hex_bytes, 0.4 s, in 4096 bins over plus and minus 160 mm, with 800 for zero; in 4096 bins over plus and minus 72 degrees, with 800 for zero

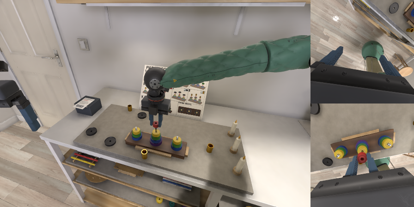R 4 424 486, 0 100 0, 95 -1 -30, 27. L -375 259 283, 0 100 0, 100 0 4, 110. Camera 585, 0 55 83, 100 0 0

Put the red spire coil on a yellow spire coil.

802801847800800801FDF801802800800800801000
